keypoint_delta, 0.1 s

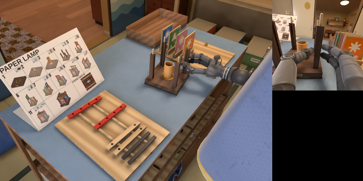R 269 689 969, -83 7 56, 56 -4 83, 21, tips 0 -22 176, 15 21 178, -15 20 177. Base. Camera 797, 0 68 74, 100 0 0

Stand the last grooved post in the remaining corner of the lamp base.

R500500499495501492506500509t500495500i500505500m500506501 B500500500
